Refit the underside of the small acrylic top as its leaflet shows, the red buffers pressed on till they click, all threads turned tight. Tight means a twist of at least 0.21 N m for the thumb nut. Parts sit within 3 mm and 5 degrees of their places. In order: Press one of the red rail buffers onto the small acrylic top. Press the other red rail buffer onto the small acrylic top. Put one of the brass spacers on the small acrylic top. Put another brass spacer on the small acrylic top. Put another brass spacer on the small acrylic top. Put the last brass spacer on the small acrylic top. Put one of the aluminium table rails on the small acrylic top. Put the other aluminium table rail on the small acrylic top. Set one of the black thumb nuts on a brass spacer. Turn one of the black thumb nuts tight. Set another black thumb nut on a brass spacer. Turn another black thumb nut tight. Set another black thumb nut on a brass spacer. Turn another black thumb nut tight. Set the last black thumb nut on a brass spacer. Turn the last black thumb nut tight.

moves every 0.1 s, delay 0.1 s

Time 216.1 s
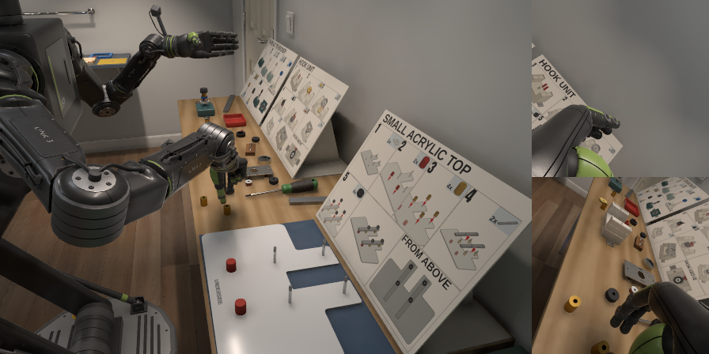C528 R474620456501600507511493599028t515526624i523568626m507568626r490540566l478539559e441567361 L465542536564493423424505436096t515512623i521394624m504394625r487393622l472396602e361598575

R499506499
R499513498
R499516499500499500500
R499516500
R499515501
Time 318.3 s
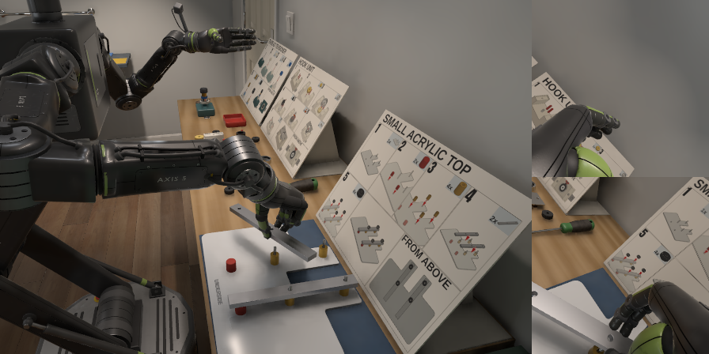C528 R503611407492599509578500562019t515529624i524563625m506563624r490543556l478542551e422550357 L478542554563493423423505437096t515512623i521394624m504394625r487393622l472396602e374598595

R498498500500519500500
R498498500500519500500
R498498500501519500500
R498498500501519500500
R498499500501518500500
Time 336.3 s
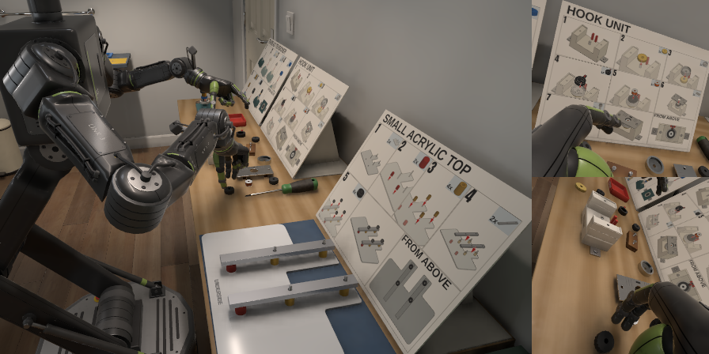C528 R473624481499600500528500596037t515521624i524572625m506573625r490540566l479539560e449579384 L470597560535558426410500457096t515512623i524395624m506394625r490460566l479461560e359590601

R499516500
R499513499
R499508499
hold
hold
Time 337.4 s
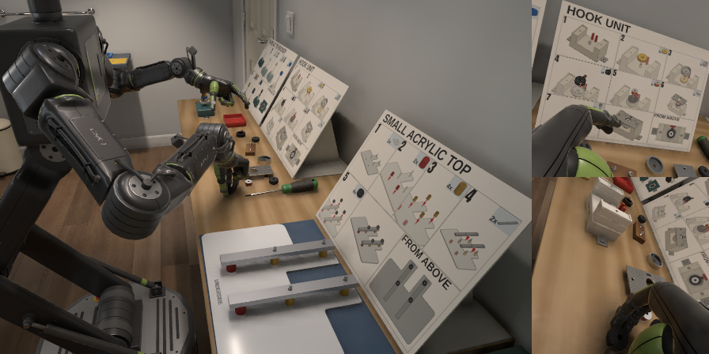C528 R473632481500600500529500596020t516532623i523566624m506566624r491540564l479539558e447582385 L470597560535558426410500457096t515512623i524395624m506394625r490460566l479461560e359590601

Rr500500497
Rt503533484i497482493m499482492r500500497l500500498
Rt502530486i497484494m500483493r500500497l500500498
Rt502527489i497485495m500485494l500500498
Rt501524491i498486496m500487495r499501497l500501498
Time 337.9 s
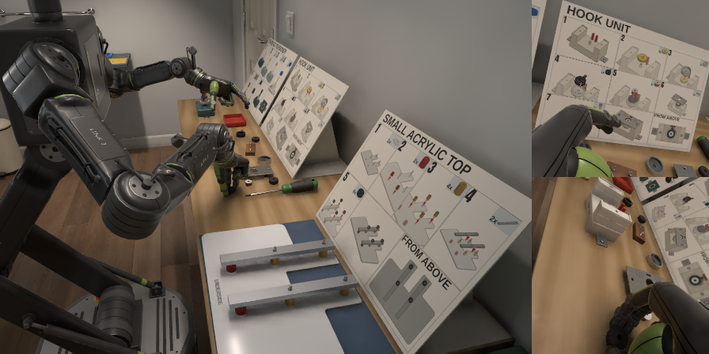C528 R473632481500600500529500596018t516532623i524565625m505565624r491540560l479539554e447582385 L470597560535558426410500457096t515512623i524395624m506394625r490460566l479461560e359590601

R500493499500499500500t501522492i498488496m499488495l500501498
R500482499500498500500t501520492i498489496
R503471496500495500500t501520493i498490497m500489496r500501499l500501499
R509466491500490500500t501519493
R516468485500487500500t501524491i499488496m500488495r500502499
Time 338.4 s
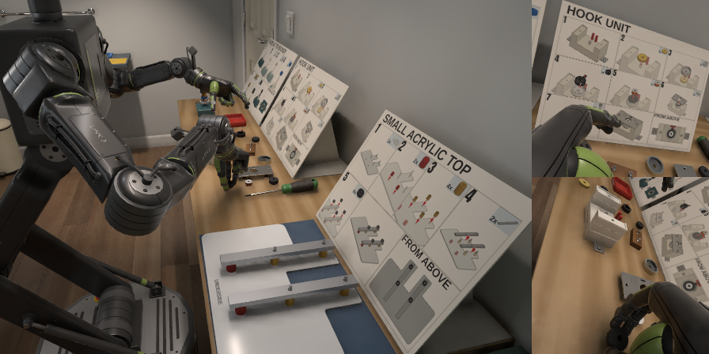C528 R474625481500600500525500597019t515531623i523565625m505565625r490541557l479541551e449579385 L470597560535558426410500457096t515512623i524395624m506394625r490460566l479461560e359590601

R522475480500487500500t502525490i498487495m500487494 L499499499
R523482479500489500500t502526490i498485495m500485494
R520489481500492500500
R514494487500495500500t502528489m500485494
hold
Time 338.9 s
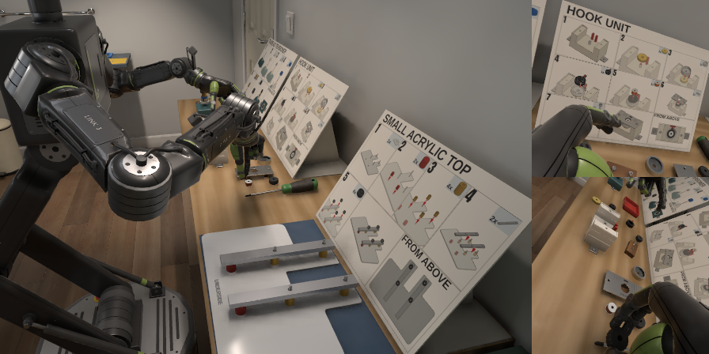C528 R485613471500600500505500600019t515531623i524564624m505565625r490542556l478541551e451571382 L470597560535558426410500457096t515512623i524395624m506394625r490460566l479461560e359590601

R500499499
Rt502526490i498486496
hold
Rt502525491i498487496m500486495
hold
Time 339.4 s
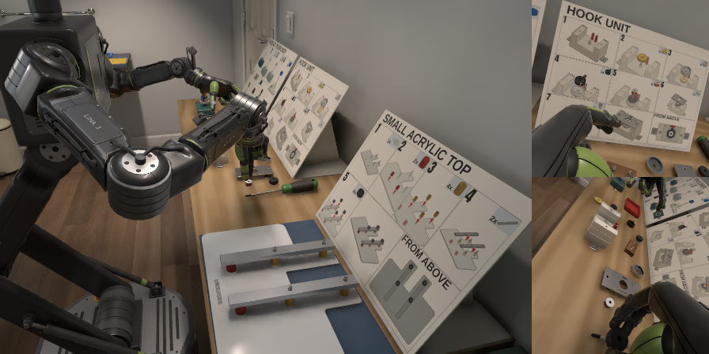C528 R487613470500600500503500600019t515531624i524564625m505565625r490542556l478541551e451570382 L470597560535558426410500457096t515512623i524395624m506394625r490460566l479461560e359590601

R499500500t501524492i498488496m500487495
Rt501523492m500488495
Rt501521493i498489497
Rt501520493i498490497m501489496
Rm501490496
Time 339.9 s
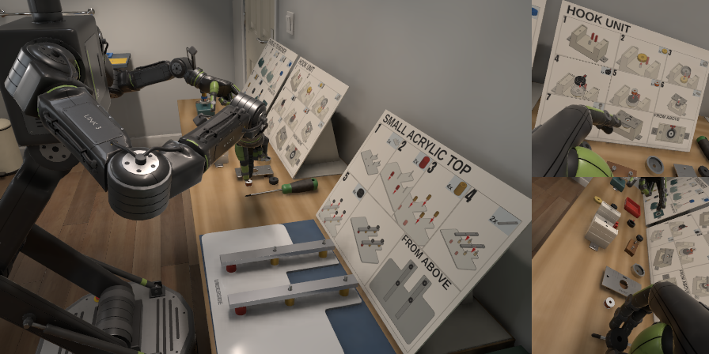C528 R487613470500600500503500600019t514530624i524564625m505565625r490542556l478541551e451571382 L470597560535558426410500457096t515512623i524395624m506394625r490460566l479461560e359590601

Rt501519494i499491497 B500499500
Rt501518494 B501493500
Rm499490496 B503483500
Rt502518494 B504472500
B506461500
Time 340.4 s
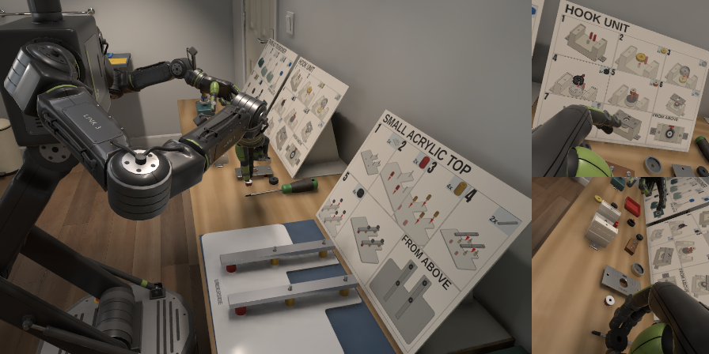C528 R487613468500600499503501600020t514530624i524564625m507565625r490542556l478541551e453571379 L471597558535557426410500457096t515512623i524395624m506394625r490460566l479461560e360590598

Rt502520494i498491497m500489496 B507452500
B508445500
B509441500
Rt503521493i499490497 B509439501
B509438501
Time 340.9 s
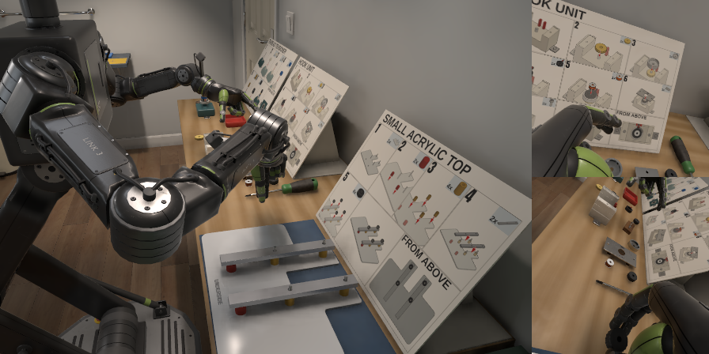C528 R498613442500600500503500600020t514530624i523564625m507565625r490543556l478541551e463570353 L482597531535558426410500457096t515512623i524395624m506394625r490460566l479461560e370590573

B509441500
B509446500
B507453500
B505462500
Rt502520494i498491497m499490496 B504472500
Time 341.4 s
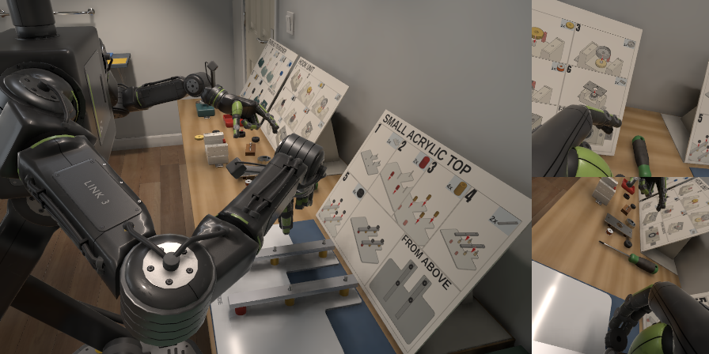C528 R510613412500600500503500600020t515530624i524564625m507565625r490543556l478541551e475570325 L494597502535558427410500457096t515512623i524395624m506394625r490460566l479461560e382590545

B503484500
hold
hold
hold
hold
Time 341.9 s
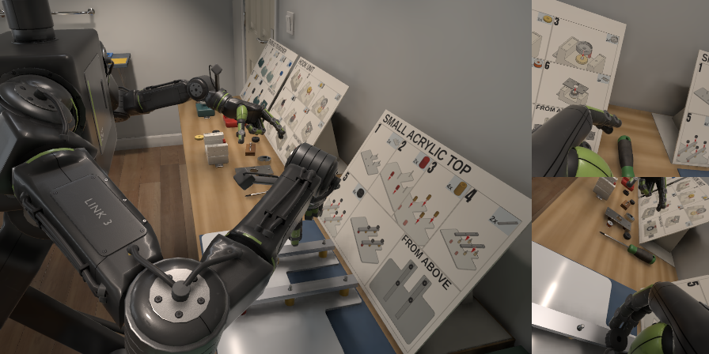C528 R513613406500600500503500600020t515530624i524564625m506565625r490543556l478541551e478571317 L496597495535558426410500457096t515512623i524395624m506394625r490460566l479461560e384589537

hold
hold
hold
hold
R504498495500495500500t502519494
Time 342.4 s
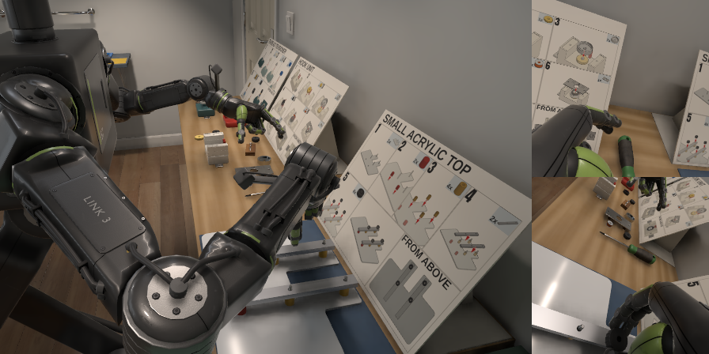C528 R513613405500600500503500600020t515530624i524564625m506565625r490543556l478541551e478571317 L497597495535558426410500457096t515512623i524395624m506394625r490460566l479461560e385590537

R510497490500489500500
R512497488500485500500
R511498488500483500500
R511498489500482499500
R510498490500482499500
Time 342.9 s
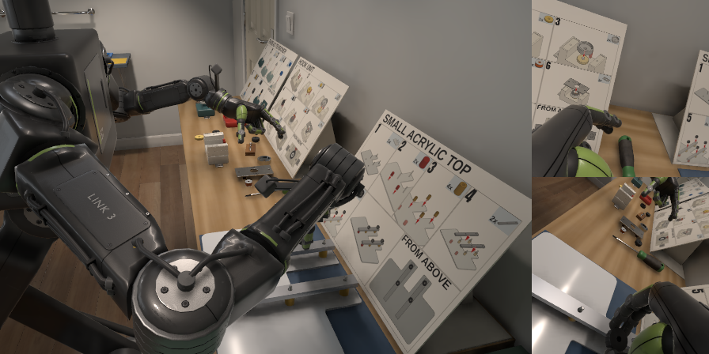C528 R518612401500600500482500598020t515530624i524564625m506564625r490543556l478541551e480570320 L496597495535558426410500457096t515512623i524395624m506394625r490460566l479461560e385590537

R510498490500482500500
R511498490500481500500
R511498490500481500500
R510498490500482499500
R509499489499482499500
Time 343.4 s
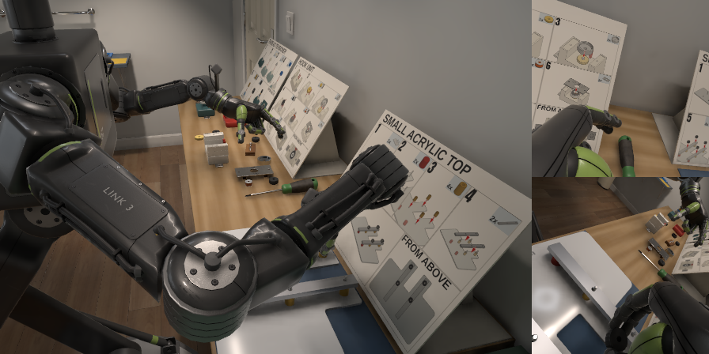C528 R524612396500600500449500586020t515530624i524564625m506564625r490543556l478541551e486570327 L496597495535558426410500457096t515512623i524395624m506394625r490460566l479461560e385590537

R510499489499482500500
R510499490500482500500
R510499490500482499500
R511500490499482499500
R510501490499483500500
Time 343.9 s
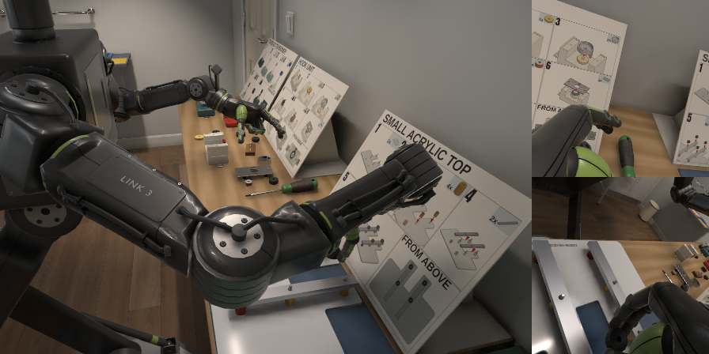C528 R531611390500600501423500564020t515530624i524564625m506564625r490543556l478541551e491567336 L496597495535558426410500457096t515512623i524395624m506394625r490460566l479461560e385590537

R508505491500486500500
R506508493500490500500
R503506496500494500500
hold
R499499499499500499500
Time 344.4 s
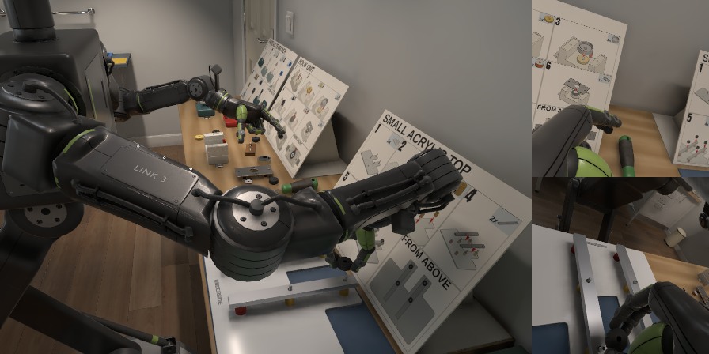C528 R535614386499600500410499544020t515530624i524564625m506564625r490543556l478541551e495566344 L496597495535558426410500457096t515512623i524395624m506394625r490460566l479461560e385590537

R499499499
hold
hold
R501502499
R502505497
R502507496500500501500
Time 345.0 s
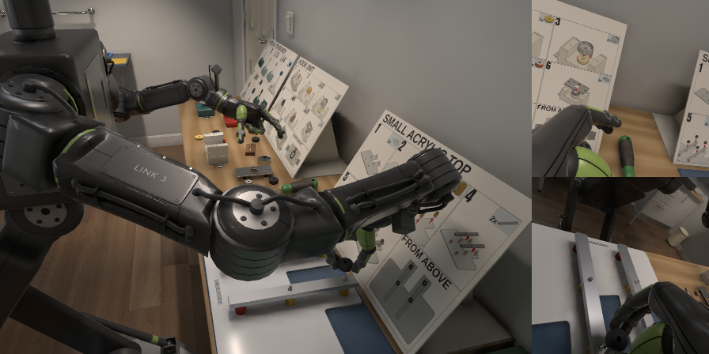C528 R535615386500600500410500544020t515530624i524564625m506564625r490543556l478541551e495566344 L496597495535558426410500457096t515512623i524395624m506394625r490460566l479461560e385590537

R501507497
R500506499
R499505501
R499504501
R499504500
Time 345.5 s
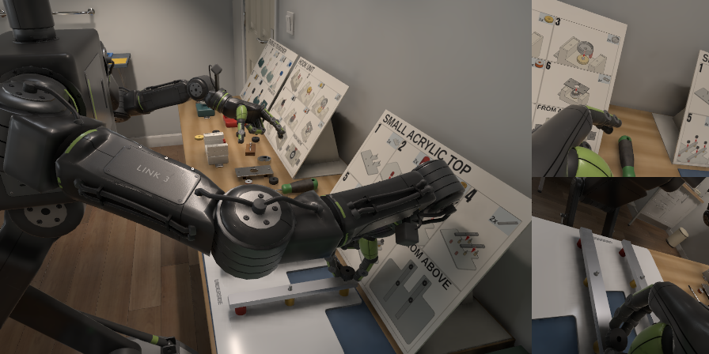C528 R536619385499600499410499544020t515530624i524564625m506564625r490543556l478541551e495567346 L496597495535558426410500457096t515512623i524395624m506394625r490460566l479461560e385590537

R499504499
Rt501520493i498490497
hold
hold
R499501498
Rt501521493m500489495
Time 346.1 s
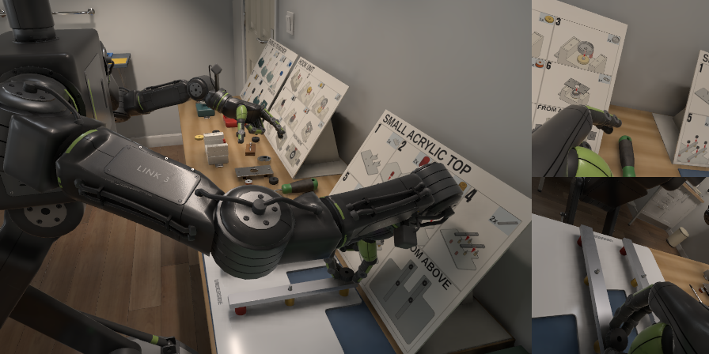C528 R536620385499600500410500544019t515530624i523564625m506564625r490543556l478541551e495567346 L496597495535558426410500457096t515512623i524395624m506394625r490460566l479461560e385590537

hold
R500501499
Rt501522493i498489497
Rt501522492
R499501498500504500500 L500500497t500495501i500507501m500506500
R499501498500523500500e491503478 L503503485t500488501i500515501m500512500
R500501498500543499500 L506508470501501500500t500488501i500514501m500512500
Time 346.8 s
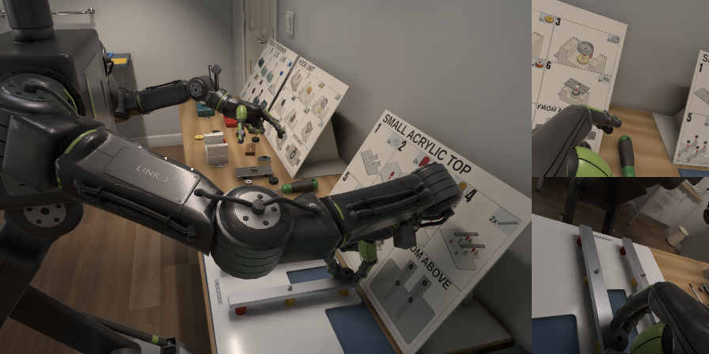C528 R536620385499600499411500546019t514530624i523564625m506565625r490543556l478541551e495568346 L496597495535558426410500457096t515511623i524396625m506395625r490460566l479461560e385590537

R500500497501552499500 L506511457502503501500t500487500i500511500m500512500
R500500497501554500500 L504513451503503501500t500488500i500511500m500512500
R500499497501555500500e468501453 L500514449503503501500t500487500i500511500m500512500
R500499497500554500500t503521493i499487496m500487495 L497514450503504501500t500487500i500511500m500512500
R500499497501549500500 L493512455503504501500t500489500i500512500m500512500
